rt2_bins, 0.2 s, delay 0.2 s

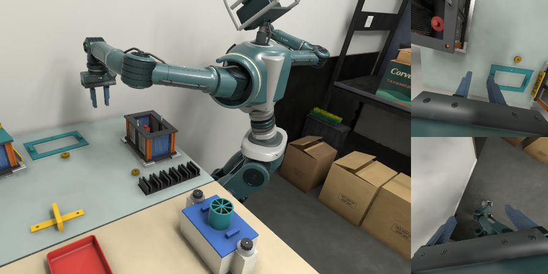R 101 -469 217, 0 0 -100, -98 -18 0, 110. L 517 328 172, 0 0 -100, 48 88 0, 34. Base. Camera -188 1073 613, 30 -82 -49, -91 -39 11

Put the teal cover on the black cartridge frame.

0 128 128 128 128 128 128 0 150 135 106 129 128 131 187 128 128 128
